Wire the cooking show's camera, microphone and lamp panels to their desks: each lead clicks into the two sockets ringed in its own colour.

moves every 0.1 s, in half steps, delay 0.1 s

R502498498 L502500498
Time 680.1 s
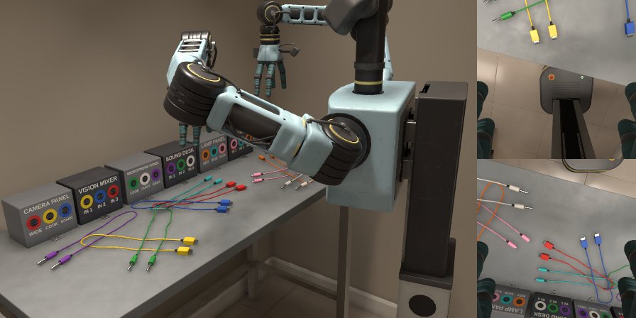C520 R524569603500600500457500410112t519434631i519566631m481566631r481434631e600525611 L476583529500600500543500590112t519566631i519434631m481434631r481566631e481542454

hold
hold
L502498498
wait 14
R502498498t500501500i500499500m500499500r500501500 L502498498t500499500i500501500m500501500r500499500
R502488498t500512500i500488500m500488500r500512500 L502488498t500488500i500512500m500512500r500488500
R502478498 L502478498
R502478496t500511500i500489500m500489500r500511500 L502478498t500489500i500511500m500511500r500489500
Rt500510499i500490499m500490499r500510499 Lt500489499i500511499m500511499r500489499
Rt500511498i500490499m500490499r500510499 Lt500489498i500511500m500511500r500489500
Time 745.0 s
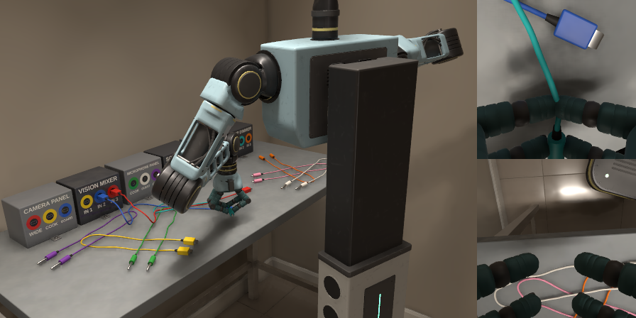C520 R593627641500600500432500427024t519480609i519520609m481520609r481480609e656543608 L489653565500600500597500526000t519504606i519494607m481489607r481511607e463602492

L490370552500600500500e416438603
L489390556498612500500e404412610
L485422558498620500500e421410600
L483454560498624500500e447426583
L483476564498628498500
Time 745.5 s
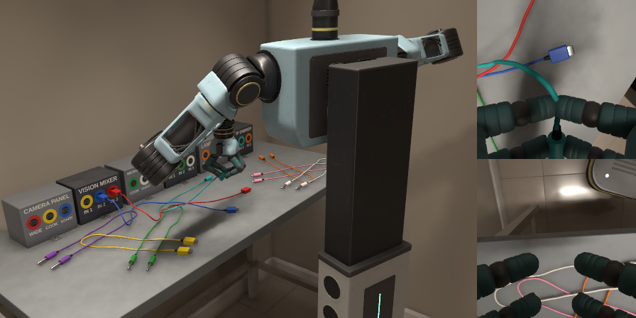C520 R593627641500600500432500427024t519480609i519520609m481520609r481480609e656543608 L487629575499600501592501461000t519504606i519494607m481489607r481511607e448591511

L486490566500630498500
L486496566500630498500
L486498566500630500500
L486498566502630500500
L486498566502632500500
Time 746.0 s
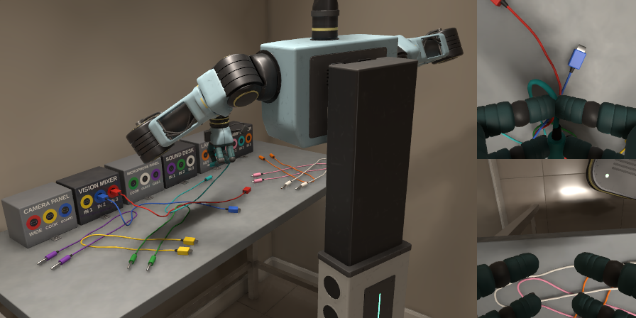C520 R593627641500600500432500427024t519480609i519520609m481520609r481480609e656543608 L484626588500600499527499404000t519504606i519494607m481489607r481511607e445583524

L486498566502632500500
L486498566502632500500
L486498566502630500500
L485500564502630500500
L485508564502630500500
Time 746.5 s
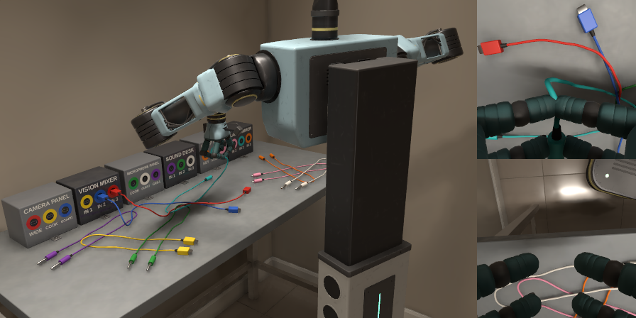C520 R593627641500600500432500427024t519480609i519520609m481520609r481480609e656543608 L481626602500600500440500420000t519504606i519494607m481489607r481511607e446577534

L485524562502628502500
L487548562502624502500
L487576560502620500500
L487596556502614500500
L488610552502608500500
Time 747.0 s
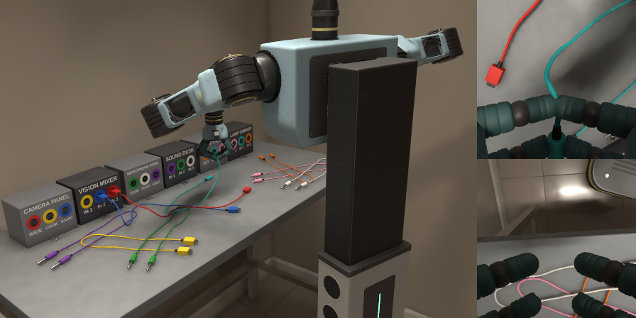C520 R593627641500600500432500427024t519480609i519520609m481520609r481480609e656543608 L478633616500600500400500496000t519504606i519494607m481489607r481511607e451574544

L489612544502592502500
L492608533502572502500
L494596519502546502500
L499580506502526502500
L500558500
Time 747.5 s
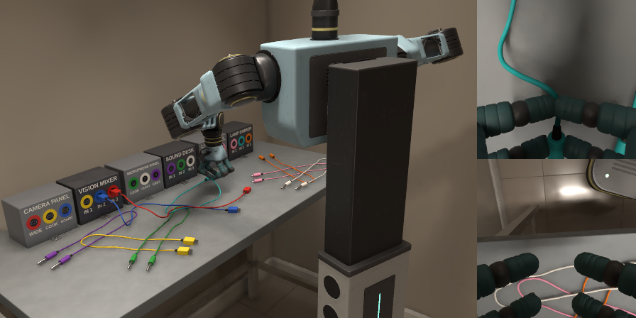C520 R593627641500600500432500427024t519480609i519520609m481520609r481480609e656543608 L476654625500600499416501554000t519504606i519494607m481489607r481511607e462578553

L500536496
L500520498
hold
hold
hold
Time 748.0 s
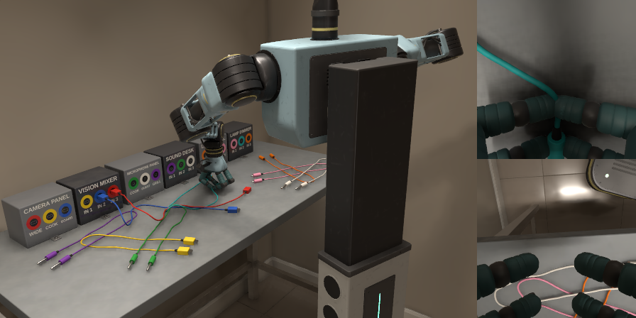C520 R593627641500600500432500427024t519480609i519520609m481520609r481480609e656543608 L476663626499600500418500558000t519504606i519494607m481489607r481511607e466581554

hold
L500498496
hold
hold
hold
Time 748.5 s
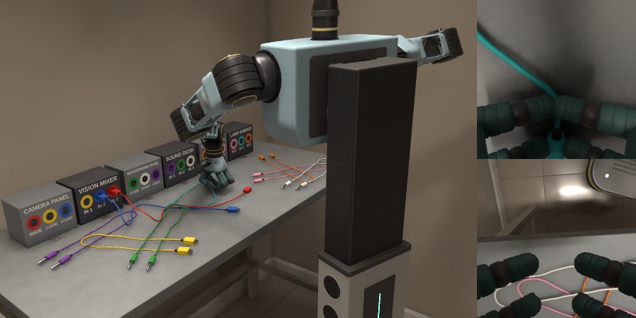C520 R593627641500600500432500427024t519480609i519520609m481520609r481480609e656543608 L476663626499600500418500558000t519504606i519494607m481489607r481511607e466581554

hold
hold
L500496498t500490491i500518482m500519482r500480482
Lt500503500i500504496m500507495r500492495
Lt500519507i500484505m500489505r500511505
L500496498t500522508i500476507m500481507r500519507
